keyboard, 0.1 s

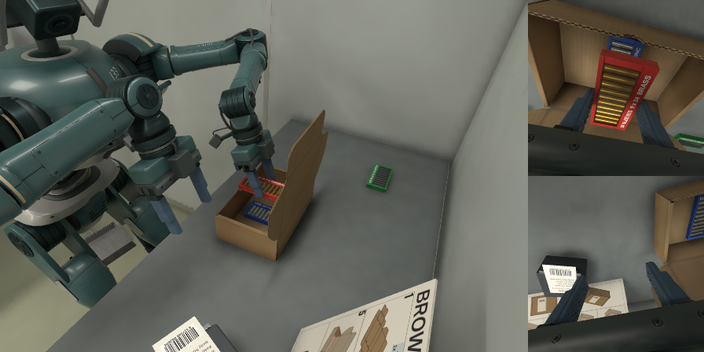R -120 396 417, 31 94 -14, 43 -1 90, 78. L 15 488 608, 30 94 -16, 44 0 90, 56. Base. Camera 596, 2 60 80, 100 -3 0

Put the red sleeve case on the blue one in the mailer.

L> d2 f11 s1 x6
